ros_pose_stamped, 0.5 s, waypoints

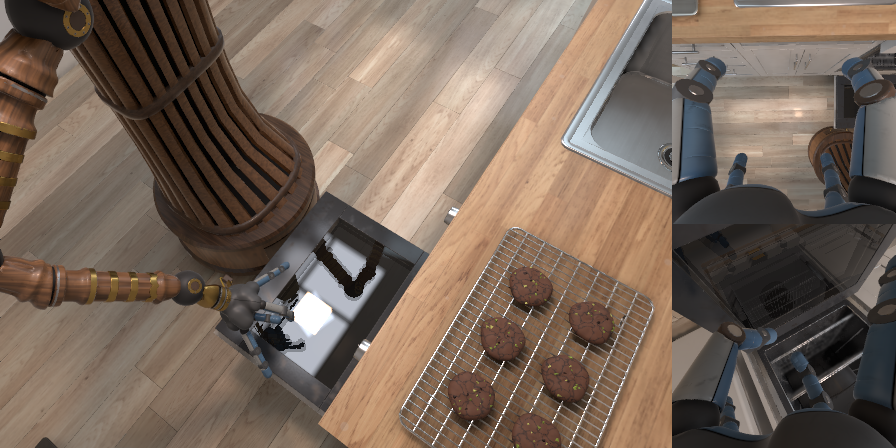R 533 -345 468, 60 34 -73, 64 34 68, 36, tips 0 -28 178, 146 0 158, 0 28 179, -146 0 158. L 552 569 1147, 41 0 -91, 64 -72 29, 195, tips 0 110 179, 110 0 179, 0 -110 179, -110 0 179. Camera 881 -500 1679, -29 35 -89, 82 58 -4
right_pose: {position: {x: 0.5330, y: -0.3450, z: 0.4676}, orientation: {x: 0.475, y: 0.799, z: 0.320, w: 0.182}}
right_gripper: {position: 0.0363}
right_thumb: {thumb_x: 0.0000, thumb_y: -0.0278, thumb_z: 0.1785}
right_index: {index_x: 0.1460, index_y: 0.0000, index_z: 0.1576}
right_middle: {middle_x: 0.0001, middle_y: 0.0281, middle_z: 0.1788}
right_ring: {ring_x: -0.1458, ring_y: 0.0000, ring_z: 0.1577}
left_pose: {position: {x: 0.5525, y: 0.5686, z: 1.1472}, orientation: {x: 0.906, y: 0.367, z: 0.193, w: 0.080}}
left_gripper: {position: 0.1954}
left_thumb: {thumb_x: 0.0000, thumb_y: 0.1098, thumb_z: 0.1788}
left_index: {index_x: 0.1098, index_y: 0.0000, index_z: 0.1788}
left_middle: {middle_x: 0.0000, middle_y: -0.1098, middle_z: 0.1788}
left_ring: {ring_x: -0.1099, ring_y: 0.0000, ring_z: 0.1788}

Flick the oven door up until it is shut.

right_pose: {position: {x: 0.4273, y: -0.4334, z: 0.4351}, orientation: {x: 0.353, y: 0.852, z: 0.360, w: 0.140}}
right_thumb: {thumb_x: 0.0000, thumb_y: -0.0279, thumb_z: 0.1785}
right_index: {index_x: 0.1460, index_y: 0.0000, index_z: 0.1577}
right_middle: {middle_x: 0.0001, middle_y: 0.0284, middle_z: 0.1786}
left_pose: {position: {x: 0.5521, y: 0.5689, z: 1.1469}, orientation: {x: 0.906, y: 0.368, z: 0.193, w: 0.079}}
